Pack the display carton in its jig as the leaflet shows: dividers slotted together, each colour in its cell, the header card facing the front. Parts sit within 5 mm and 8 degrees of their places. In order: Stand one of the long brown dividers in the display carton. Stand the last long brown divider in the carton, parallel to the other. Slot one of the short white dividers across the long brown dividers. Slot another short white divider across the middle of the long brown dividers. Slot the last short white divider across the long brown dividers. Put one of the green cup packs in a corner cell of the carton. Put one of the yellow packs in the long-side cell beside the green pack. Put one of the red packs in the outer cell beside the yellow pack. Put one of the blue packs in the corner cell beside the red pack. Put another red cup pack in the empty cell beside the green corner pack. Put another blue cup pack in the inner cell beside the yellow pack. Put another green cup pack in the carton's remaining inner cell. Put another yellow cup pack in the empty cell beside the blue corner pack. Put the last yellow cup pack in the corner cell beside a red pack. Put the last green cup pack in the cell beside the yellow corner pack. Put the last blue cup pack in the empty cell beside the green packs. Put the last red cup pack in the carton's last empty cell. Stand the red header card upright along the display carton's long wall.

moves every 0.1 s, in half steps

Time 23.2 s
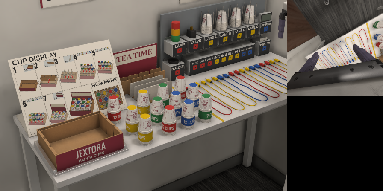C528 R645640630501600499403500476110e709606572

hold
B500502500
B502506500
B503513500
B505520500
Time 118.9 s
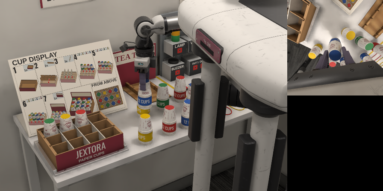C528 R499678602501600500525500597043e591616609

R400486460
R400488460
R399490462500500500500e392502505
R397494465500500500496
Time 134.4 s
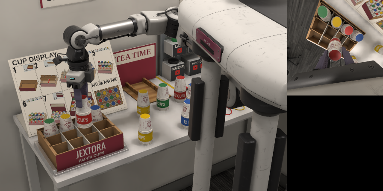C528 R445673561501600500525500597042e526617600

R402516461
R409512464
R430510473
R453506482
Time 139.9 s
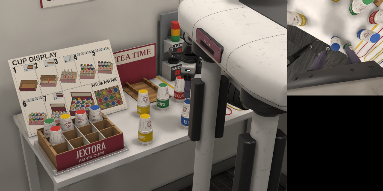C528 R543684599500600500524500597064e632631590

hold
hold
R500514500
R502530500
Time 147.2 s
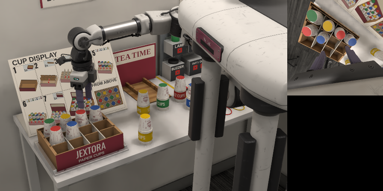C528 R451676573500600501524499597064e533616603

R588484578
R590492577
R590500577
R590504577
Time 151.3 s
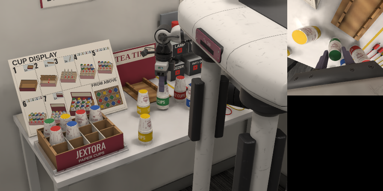C528 R520696635500600500524500597043e606630608

R504412481
R498400466
R488400451
R473412437e485458495
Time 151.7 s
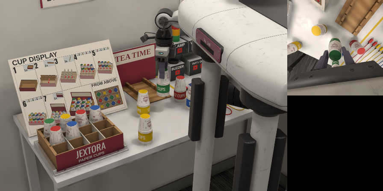C528 R520677628500600500524500597043e607620605

R456426428
R440446422
R431462418
R424476415
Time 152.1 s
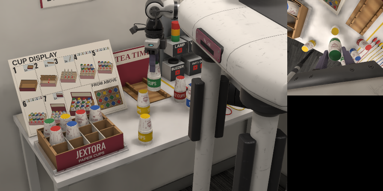C528 R509665613500600500524500597043e598613606

R420484416
R417492417
R415498419e404514521
R414504422e398524520
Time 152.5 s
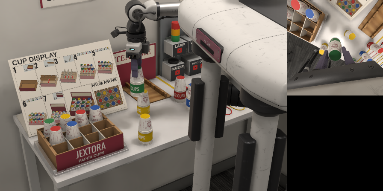C528 R492663597500600501524499597043e581610609

R412508424
R411512427
R409518427
R408524433
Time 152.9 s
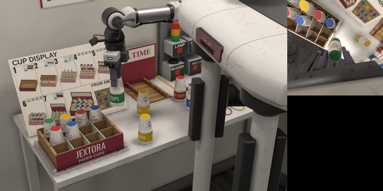C528 R474665582501600501524499597043e559611609

R407530438
R411534445
R417538452498500500500
R434534466
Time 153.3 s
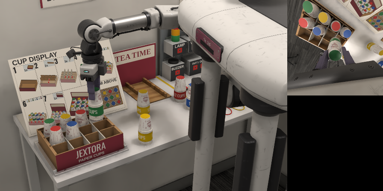C528 R456672571501600500524500597043e539613605

R456526480
R480514492
R493504497
hold
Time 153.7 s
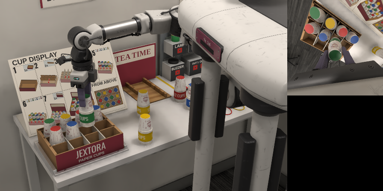C528 R450675568500600500524500597043e533616603

hold
R500514500502500500500
R500528500
R500540500
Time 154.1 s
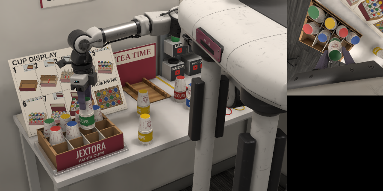C528 R450679568501600501525499597043e532616603

R500544500
R500550500
R500556500
R500558500
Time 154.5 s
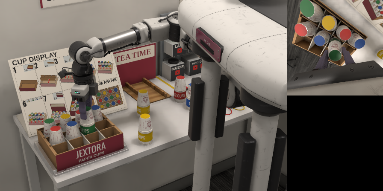C528 R450689569501600501525499597043e531621604

R502558500
R502546500
R500532500500500500511
R500516500
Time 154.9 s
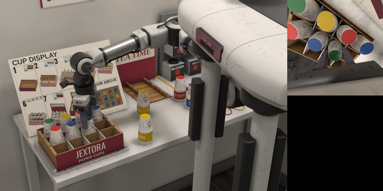C528 R450698569501600501525499597043e530625605

hold
hold
hold
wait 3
R500482500
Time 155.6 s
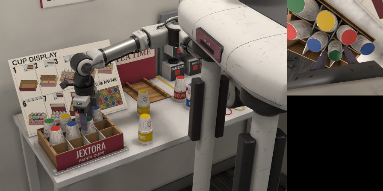C528 R450698569501600501525499597054e530626605

R500462502
R511434504
R526420504500500500510
R558422509
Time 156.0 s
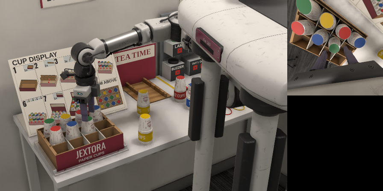C528 R452687569500600501524499597054e534620605

R587440512e584470523
R608466513
R614486512498500500500
R616502512
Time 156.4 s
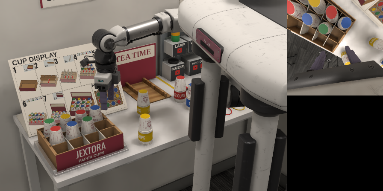C528 R469679571500600501524499597064e553615610

R618514511
R613522510
R603524510
R580520508
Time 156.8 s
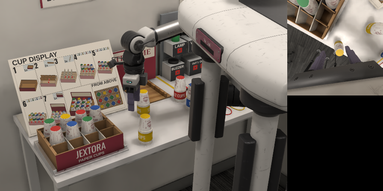C528 R494682573500600500524500597064e575615611

R555514506
R527508502
R510504500
hold
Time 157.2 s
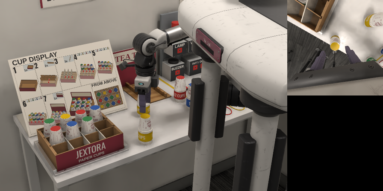C528 R501684573500600500524500597064e583616611

hold
hold
R500516500
R498532500
R498552500
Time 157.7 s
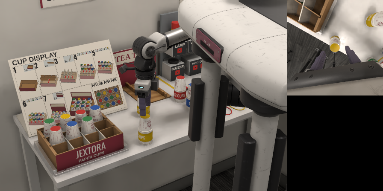C528 R501687573500600500525500597064e582618611

R498562500
R500560500
R500544498
R500522500
